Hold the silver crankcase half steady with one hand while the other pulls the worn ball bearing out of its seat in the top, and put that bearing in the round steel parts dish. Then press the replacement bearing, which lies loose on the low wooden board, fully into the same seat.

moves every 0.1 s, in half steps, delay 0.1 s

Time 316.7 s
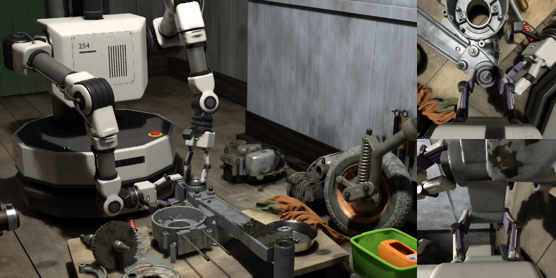C517 R474685713589500546500600500061e418607691 L488669697486595473410499544042e479543731

L501504498
hold
hold
L500500500499500497500
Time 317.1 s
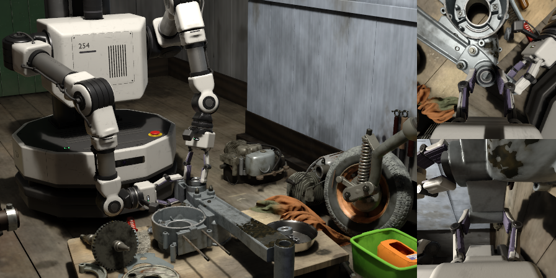C517 R474685713589500546500600500061e418607691 L488669697486595474410499544042e479543731

L499498502501500496500
hold
L500498500501500498500
L500500500502500497500
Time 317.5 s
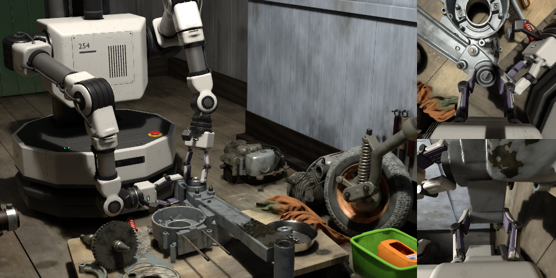C517 R474685713589500546500600500061e418607691 L488669697488596474410501544042e478543731

L499502502502500494500
L497504501502500494500
hold
L497506501
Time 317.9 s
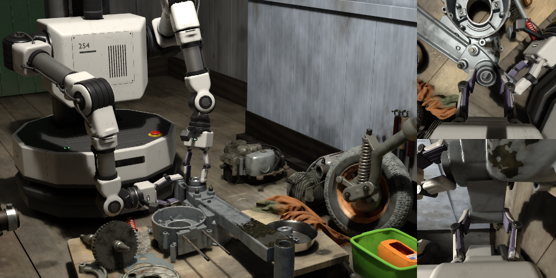C517 R474685713589500546500600500061e418607691 L488669697491596475410503544042e475543731

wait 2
L499502502
L499500502502500501500
hold
L498500503
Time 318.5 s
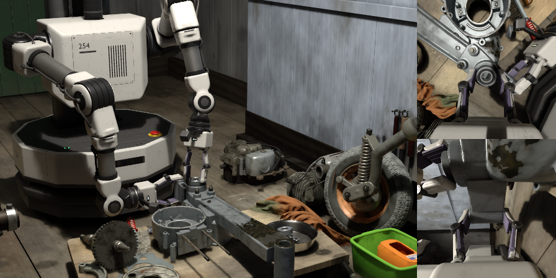C517 R474685713589500546500600500061e418607691 L488669697490597476410502544042e475543731

L499500502502500501500
L500502500506500502500
L501504498
L499506497
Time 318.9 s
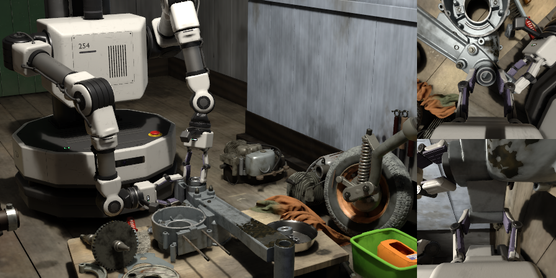C517 R474685713589500546500600500061e418607691 L487669697489597479410500544042e476543731

L499506497500500500500
hold
hold
L500506500
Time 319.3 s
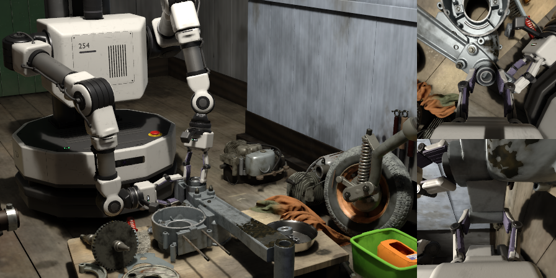C517 R474685713589500546500600500061e418607691 L487669697489597479410499545042e476543731

hold
hold
L499498497509500501500
L501490498515500503500
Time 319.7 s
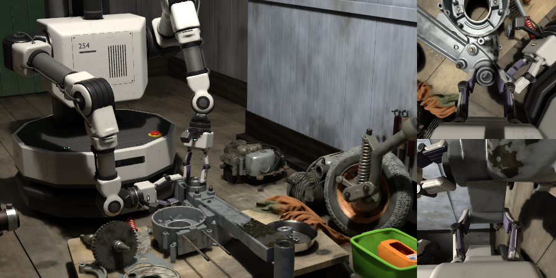C517 R474685713589500546500600500061e418607691 L487669697489598481411498545042e476543731

L501490498513500502500
hold
hold
hold
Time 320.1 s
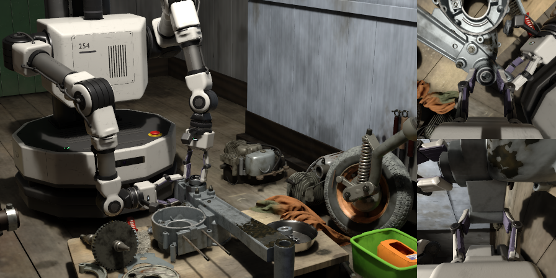C517 R474685713589500546500600500061e418607691 L488668696488598487411495544042e476543731

L502500501
L502504501501500498500
L500506500
hold
L500502500498500499500
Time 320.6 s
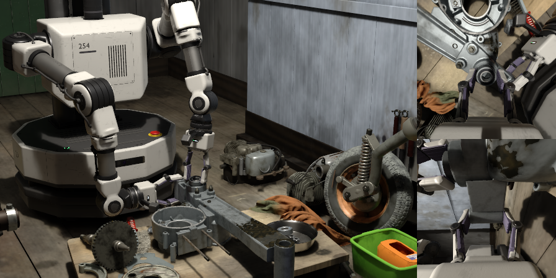C517 R474685713589500546500600500061e418607691 L488669696489599488411495544042e476544730

L499502497496500499500
L497502498488500500500
L499502502485500497500
L501502503488500497500
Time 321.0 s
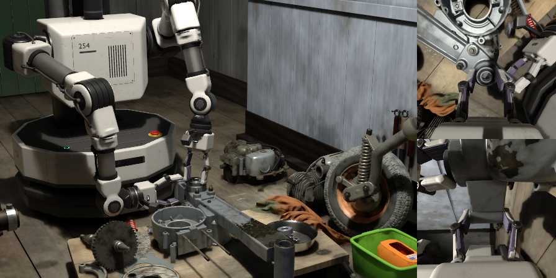C517 R474685713589500546500600500061e418607691 L488670696490597480410500544042e476544730

L501502503492500497500
L501502503
hold
hold
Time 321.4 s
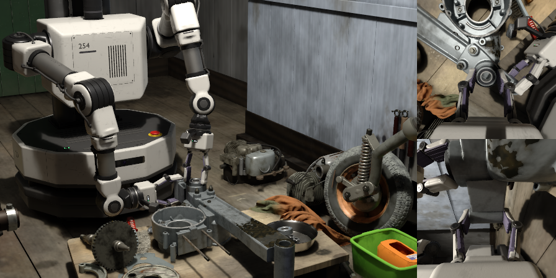C517 R474685713589500546500600500061e418607691 L488670696490597478410501544042e476544730

hold
L499498502500500500510
L499494502500500500506
L499484502
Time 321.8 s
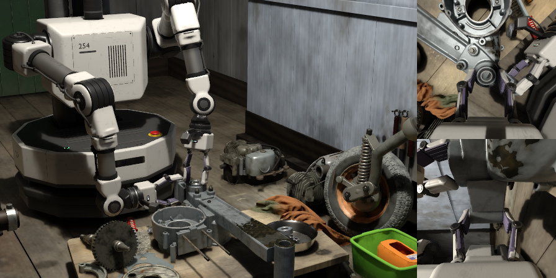C517 R474685713589500546500600500061e418607691 L488670696490597478410501544048e476543730

L498476499497500501493
L498480496490500508500
L498490496483500511500
L498496499483500511500
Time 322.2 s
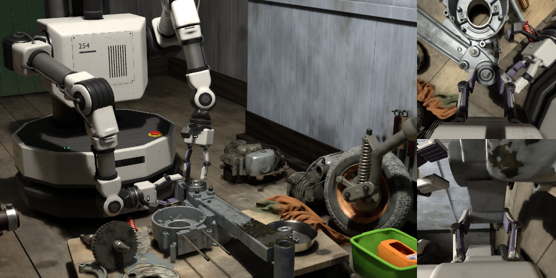C517 R474685713589500546500600500061e418607691 L488667696486595472410500544042e478541732

L499498497487500506487
L500504500492500504500
L500512500496500502495
L499514502
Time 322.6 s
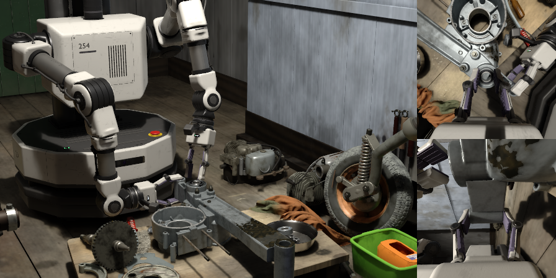C517 R474685713589500546500600500061e418607691 L488668696483593466410500544026e482542732

L500512500
L500514500
L500520500
L499524502
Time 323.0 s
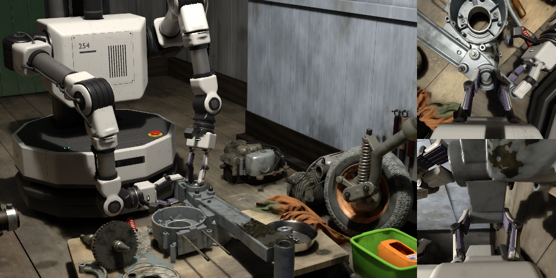C517 R474685713589500546500600500061e418607691 L488669695483592466410500545027e483544732

L499532502
L499532502503500499500
L499532502503500499497
L499532502503500499508
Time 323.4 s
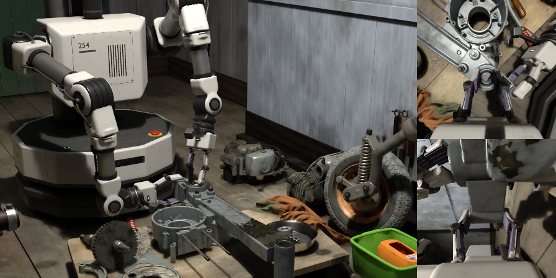C517 R474685713589500547500600500061e418608691 L488670695483592465410500544026e483545731

hold
hold
hold
hold
R500502500500500500518 L499512502503500499510
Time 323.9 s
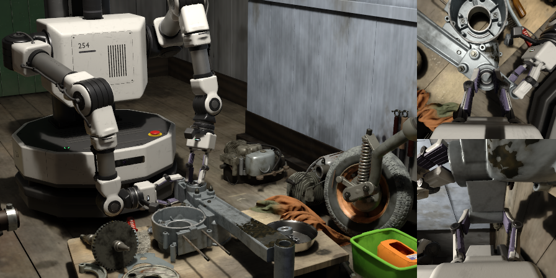C517 R474685713589500546500600500061e418608691 L488670695483592465410500544027e483545731

R498500499500500500522 L499496502503500499512
L499480502501500498500
R495492497 L501464503499500497516
R486494493 L504448508
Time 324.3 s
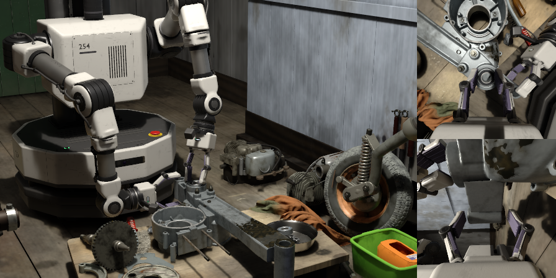C517 R474685713589500546500600501084e418607691 L488668696483593466410500544042e481541733

R473496487 L510436514500500500518
R452496475 L520424525
R437492468 L525422531500500500511
R430482464 L527426532
